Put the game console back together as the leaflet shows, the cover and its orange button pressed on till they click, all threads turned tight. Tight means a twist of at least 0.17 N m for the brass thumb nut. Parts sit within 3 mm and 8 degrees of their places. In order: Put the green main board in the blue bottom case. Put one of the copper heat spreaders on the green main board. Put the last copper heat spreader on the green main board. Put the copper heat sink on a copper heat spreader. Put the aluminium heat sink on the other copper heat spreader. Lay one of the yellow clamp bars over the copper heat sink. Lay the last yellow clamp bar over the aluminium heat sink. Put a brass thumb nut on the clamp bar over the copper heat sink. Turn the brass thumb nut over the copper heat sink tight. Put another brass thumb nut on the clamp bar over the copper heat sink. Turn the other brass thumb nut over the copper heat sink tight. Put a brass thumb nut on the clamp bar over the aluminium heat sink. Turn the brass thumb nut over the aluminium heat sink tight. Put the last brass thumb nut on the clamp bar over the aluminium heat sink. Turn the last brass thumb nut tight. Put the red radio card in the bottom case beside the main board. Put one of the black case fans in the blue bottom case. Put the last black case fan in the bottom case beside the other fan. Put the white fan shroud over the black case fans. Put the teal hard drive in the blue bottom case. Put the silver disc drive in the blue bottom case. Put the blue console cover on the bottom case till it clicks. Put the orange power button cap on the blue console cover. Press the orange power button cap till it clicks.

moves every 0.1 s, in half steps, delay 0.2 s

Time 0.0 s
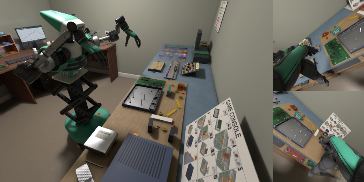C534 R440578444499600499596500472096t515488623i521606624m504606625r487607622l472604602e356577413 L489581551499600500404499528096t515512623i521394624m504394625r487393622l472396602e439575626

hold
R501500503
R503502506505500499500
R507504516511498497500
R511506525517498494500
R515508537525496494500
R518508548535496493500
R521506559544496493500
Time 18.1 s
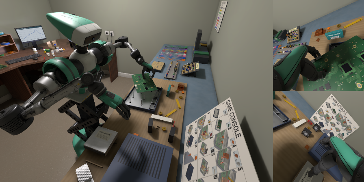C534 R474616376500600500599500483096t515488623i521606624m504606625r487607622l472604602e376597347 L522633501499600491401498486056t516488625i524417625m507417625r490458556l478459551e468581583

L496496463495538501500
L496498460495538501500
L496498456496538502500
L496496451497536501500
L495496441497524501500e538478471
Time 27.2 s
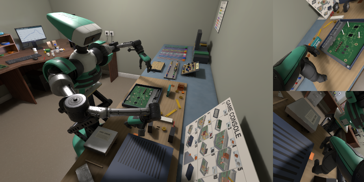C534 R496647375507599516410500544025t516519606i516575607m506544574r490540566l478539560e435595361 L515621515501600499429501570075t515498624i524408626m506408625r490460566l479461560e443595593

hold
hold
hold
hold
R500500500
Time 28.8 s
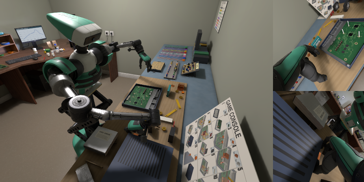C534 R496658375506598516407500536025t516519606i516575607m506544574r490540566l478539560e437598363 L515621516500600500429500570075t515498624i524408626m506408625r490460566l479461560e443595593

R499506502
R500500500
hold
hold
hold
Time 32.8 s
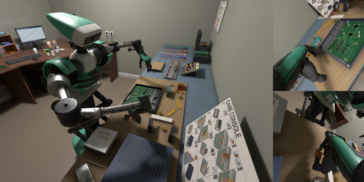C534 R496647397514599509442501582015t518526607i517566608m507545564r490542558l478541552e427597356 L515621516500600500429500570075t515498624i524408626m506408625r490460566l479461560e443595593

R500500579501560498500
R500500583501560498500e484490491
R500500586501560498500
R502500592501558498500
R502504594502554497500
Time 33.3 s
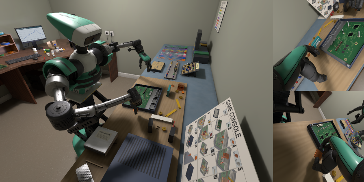C534 R496647418516599501493501600015t518526607i517566608m507545564r490542558l478541552e421597353 L515621516500600500429500570075t515498624i524408626m506408625r490460566l479461560e443595593

R503506590502542497500
R502510580501524498500
R501516561501510498500
R500524539
R499522521
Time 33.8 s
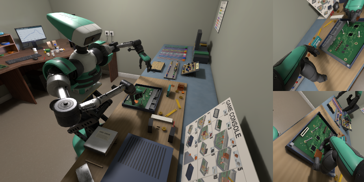C534 R497648440516599495533500595015t518526607i517566608m507545564r490542558l478541552e428595356 L515621516500600500429500570075t515498624i524408626m506408625r490460566l479461560e443595593

hold
hold
hold
R498502499499498495500
R497504501495496488500e497494498
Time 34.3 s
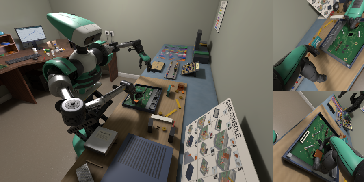C534 R497652446516598495534499594015t518526607i517566608m507545564r490542558l478541552e431598358 L515621516500600500429500570075t515498624i524408626m506408625r490460566l479461560e443595593

R496506502495496488500
R498504503496496491500
hold
hold
hold
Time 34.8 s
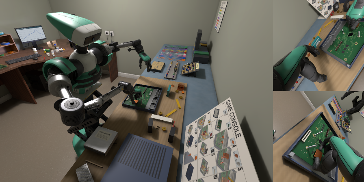C534 R496653446524597493531500595015t518526607i517566608m507545564r490542558l478541552e430597358 L515621516500600500429501570075t515498624i524408626m506408625r490460566l479461560e443595593

hold
R499498497
R499500497
R501504498
R500508500
R500506500
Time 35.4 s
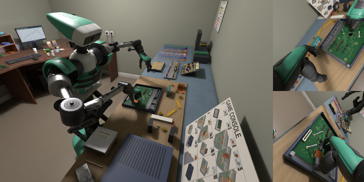C534 R496654446524597492531500595015t518526607i517566608m507545564r490542558l478541552e430597358 L515621516500600500429500570075t515498624i524408626m506408625r490460566l479461560e443595593

R500504500
R500504500
hold
R497502501
Rt498502498
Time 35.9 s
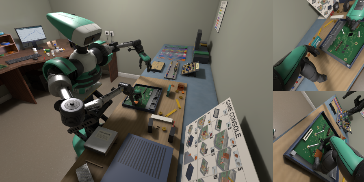C534 R497655446524597492531500595015t518526607i517566608m507545564r490542558l478541552e430598358 L515621516500600500429500570075t515498624i524408626m506408625r490460566l479461560e443595593

R497504501
R500500500
hold
R500498500
hold
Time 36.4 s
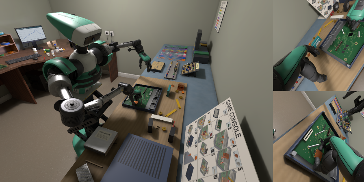C534 R496655446524597493531500595015t516526607i517566607m507545564r490542558l478541552e430598358 L515621516500600500429500570075t515498624i524408626m506408625r490460566l479461560e443595593

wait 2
Rt500502499i501496499
R500500500500498500500t500501500i500498500
R500498500t500499500i500501500
R500496500500502500500
R500494500t500498500i500503500
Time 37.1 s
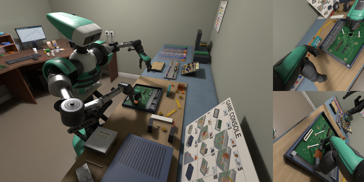C534 R496655446524597493530500595015t516526607i517566608m507545564r490542558l478541552e430598358 L515621516500600500429500570075t515498624i524408626m506408625r490460566l479461560e443595593

R500490500t500496500i499506500m500499504r500500502l500499502
Rm500500506r500500504l500500503
Rm500500506r500499503l500498505
Rm500499505
Rm500499504r500500502l501499503
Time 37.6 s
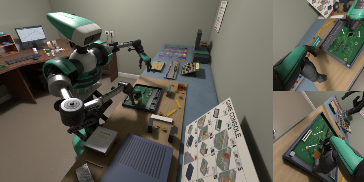C534 R496654446524597492531500595020t516522607i517571608m507544567r490542559l478541554e430597358 L515621516500600500429500570075t515498624i524408626m506408625r490460566l479461560e443595593

Rt501503500i501497500r500499505l501500502
R505500499t501505500i501495500
R512500495i501495500l500500501
Ri500495500
Ri500495500
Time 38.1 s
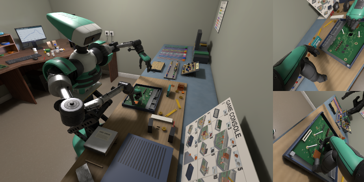C534 R497654446524597492531500595018t517524607i517570608m507544574r490540565l479539559e430597358 L515621516500600500429500570075t515498624i524408626m506408625r490460566l479461560e443595593

R500500500t500502500i500495500
Rt500503500i501495500
Rt500504500i501495500
Rt500504500i500495500
Rt500503500i500495500
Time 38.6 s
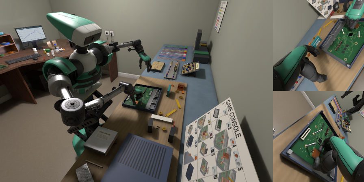C534 R498654445524597492531500595010t517528607i518562608m507544574r490540566l479539560e431598358 L515621516500600500429500570075t515498624i524408626m506408625r490460566l479461560e443595593

Rt500503500
Rt500503500
Rt500504500
Rt500504500
Rt500502500
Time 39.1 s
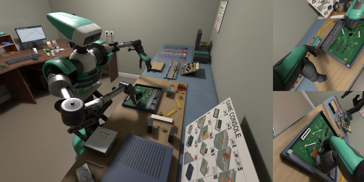C534 R498654445524597492531500595001t517533607i518556608m507544574r490540566l479539560e431598358 L515621516500600500429500570075t515498624i524408626m506408625r490460566l479461560e443595593

R500502500t501501498i501497498m500500499r500500499l500500499
R500506500t500500499i500499500m500500501r499500500l501500500
Rt500501499i500499499m499500500
Rt500503499i500498499m500500498r500500498l500500498
R500500500t500499500i500501500m500500501r501500500l500500501
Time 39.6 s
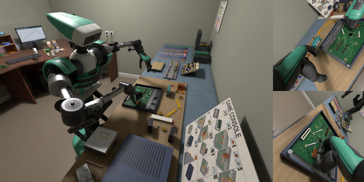C534 R498654445524597492531500595000t518537606i519555607m507543573r490540566l479539559e431598358 L515621516500600500429500570075t515498624i524408626m506408625r490460566l479461560e443595593

Rt500500501i500502501m500500501r500500501l500500501
Rt500500501
R500500500
R500502500
R500504500i499501501
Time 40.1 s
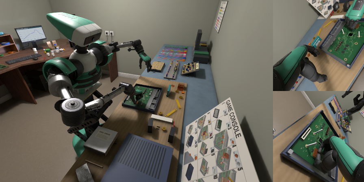C534 R498655445524597492531500595000t518538606i519555607m506543574r490540566l479539560e431598358 L515621516500600500429500570075t515498624i524408626m506408625r490460566l479461560e443595593

hold
R497502501
R493502500
R490502501
R491504499
R495504497i499501501
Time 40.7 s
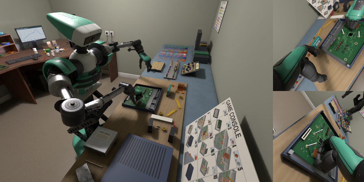C534 R498655445524597493531499595000t518538606i519556607m506543574r490540566l479539560e430598358 L515621516500600500429500570075t515498624i524408626m506408625r490460566l479461560e443595593

hold
hold
R499502502
R500502504
R501502505
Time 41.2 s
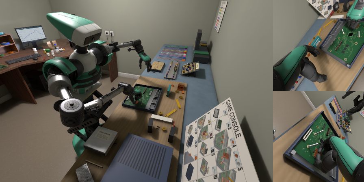C534 R497655445524597493531499595000t518538606i519556608m506543574r490540566l479539560e430598358 L515621516500600500429501570075t515498624i524408626m506408625r490460566l479461560e443595593

R504502500i499501502
R505502496
hold
hold
hold
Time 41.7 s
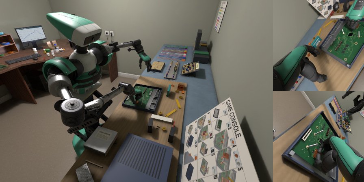C534 R497655446524597493531499595000t518538606i519555608m506543574r490540566l479539560e430598358 L515621516500600500429501570075t515498624i524408626m506408625r490460566l479461560e443595593

R501498498t500494500i499508501
R499492497t500489500i498515500
R500484500t500489501i498517499
R500478500i499506499
R499484502t500498500i500499500
hold
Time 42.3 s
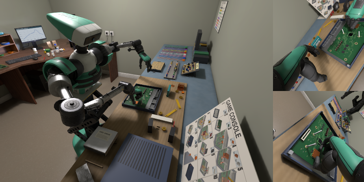C534 R497653445524597492531500595015t518528607i517571608m506543574r490540566l479539560e430598358 L515621516500600500429500570075t515498624i524408626m506408625r490460566l479461560e443595593

R500498500i500498500
hold
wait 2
R503510499t500504500i501495500
R505518499
R505514499i501495500
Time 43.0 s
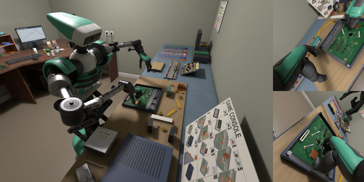C534 R497651445524597492531500595014t518527606i517568608m506543574r490540566l479539560e430597358 L515621516500600500429500570075t515498624i524408626m506408625r490460566l479461560e443595593

Rt500502500i500495500
Ri500495500
Rt500502500i501495500
Rt500503500i501496500
Rt500504500
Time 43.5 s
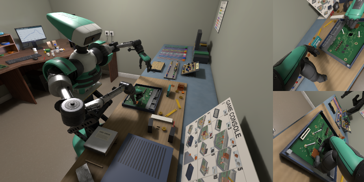C534 R498654445524597492531500595005t518531606i518560608m506543574r490540566l479539560e431598358 L515621516500600500429500570075t515498624i524408626m506408625r490460566l479461560e443595593

Rt500504500
Rt500503500
Rt500503500
Rt500500499i500497499r500500499l500500499
Ri500499500r500501500l501500500
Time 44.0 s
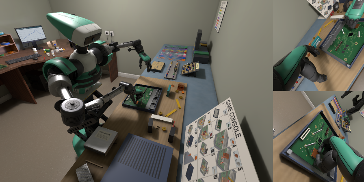C534 R498654445524597492531500595000t518537607i519556608m506543574r490540566l479539560e431598358 L515621516500600500429500570075t515498624i524408626m506408625r490460566l479461560e443595593

R500500500t500501500r500501500
R500504500r500500501
R500506500
R500506500
hold
Rr500500499
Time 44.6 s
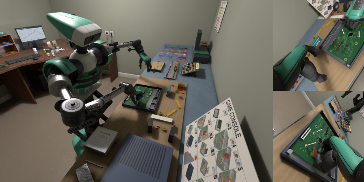C534 R498654445524597492531500595000t518538606i519555608m506543574r490540567l479539560e431598358 L515621516500600500429500570075t515498624i524408626m506408625r490460566l479461560e443595593

hold
Ri499501500
R498500499
R497500501
R499502502
hold
R497502501
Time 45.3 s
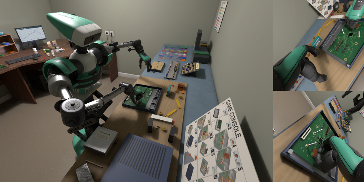C534 R498655445524597492531500595000t518538606i519556608m506543574r490540566l479539560e430598358 L515621516500600500429500570075t515498624i524408626m506408625r490460566l479461560e443595593

R493502500
R491502499
R491502499
R495502497
R500502496
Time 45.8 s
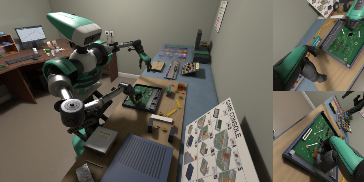C534 R497655445524597492531499595000t518538606i519556607m506543574r490540566l479539560e430599358 L515621516500600500429500570075t515498624i524408626m506408625r490460566l479461560e443595593

R501502498
R499502502i500501501
R500502504
R501502505i499501502
R504502500
